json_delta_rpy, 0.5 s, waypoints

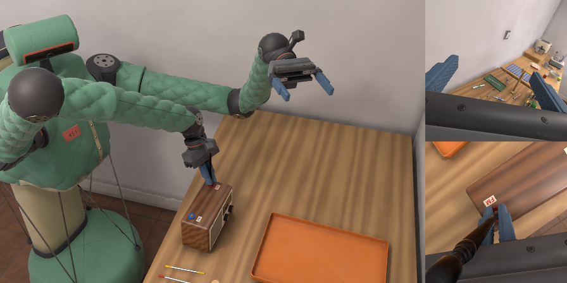R 676 6 143, 42 -11 -90, -25 -97 0, 9. L 937 33 535, 72 -69 -7, -68 -73 7, 110. Base. Camera 1190 -928 1171, -37 68 -63, 88 47 0

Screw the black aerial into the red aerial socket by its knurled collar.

{"right": {"position": {"x": 0.2, "y": 1.1, "z": 0.2}, "rotation": {"roll": 0.0, "pitch": -0.4, "yaw": -39.8}, "grip": 0.00}, "left": {"position": {"x": 0.5, "y": 0.3, "z": -0.4}, "rotation": {"roll": 0.0, "pitch": 0.1, "yaw": 0.0}}}
